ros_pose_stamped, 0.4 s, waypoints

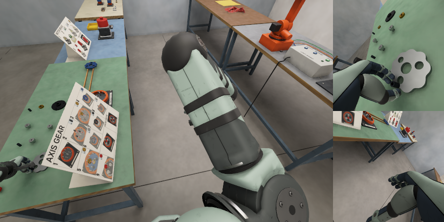R 419 -379 173, 0 1 -100, 98 -17 0, 81, tips 13 -10 103, 18 89 104, 3 90 105, -11 90 102. L 683 355 27, 0 -1 -100, -100 -9 0, 22, tips 13 -22 104, 20 -56 105, 5 -57 105, -8 -34 56. Base. Head -33 49. Camera 121 -42 730, 55 -36 -76, -55 -84 0
right_pose: {position: {x: 0.4187, y: -0.3793, z: 0.1728}, orientation: {x: -0.766, y: -0.642, z: -0.001, w: 0.003}}
right_gripper: {position: 0.0806}
right_thumb: {thumb_x: 0.0125, thumb_y: -0.0104, thumb_z: 0.1033}
right_index: {index_x: 0.0177, index_y: 0.0890, index_z: 0.1043}
right_middle: {middle_x: 0.0033, middle_y: 0.0896, middle_z: 0.1053}
right_ring: {ring_x: -0.0105, ring_y: 0.0899, ring_z: 0.1022}
left_pose: {position: {x: 0.6831, y: 0.3551, z: 0.0274}, orientation: {x: 0.739, y: -0.674, z: 0.002, w: 0.002}}
left_gripper: {position: 0.0222}
left_thumb: {thumb_x: 0.0130, thumb_y: -0.0216, thumb_z: 0.1044}
left_index: {index_x: 0.0201, index_y: -0.0562, index_z: 0.1053}
left_middle: {middle_x: 0.0050, middle_y: -0.0566, middle_z: 0.1051}
left_ring: {ring_x: -0.0083, ring_y: -0.0342, ring_z: 0.0558}
base: {forward: 0.0000, left: 0.0000, turn_left: 0.000}
head: {pan: -0.581, tilt: 0.854}

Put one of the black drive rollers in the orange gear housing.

right_pose: {position: {x: 0.4189, y: -0.3794, z: 0.1726}, orientation: {x: -0.766, y: -0.642, z: -0.001, w: 0.004}}
right_thumb: {thumb_x: 0.0125, thumb_y: -0.0103, thumb_z: 0.1033}
right_index: {index_x: 0.0178, index_y: 0.0890, index_z: 0.1043}
right_ring: {ring_x: -0.0106, ring_y: 0.0899, ring_z: 0.1022}
left_gripper: {position: 0.0090}
left_thumb: {thumb_x: 0.0126, thumb_y: -0.0285, thumb_z: 0.1044}
left_index: {index_x: 0.0201, index_y: -0.0481, index_z: 0.1054}
left_middle: {middle_x: 0.0050, middle_y: -0.0489, middle_z: 0.1052}
left_ring: {ring_x: -0.0083, ring_y: -0.0342, ring_z: 0.0560}
base: {forward: -0.0001, left: 0.0000, turn_left: 0.000}
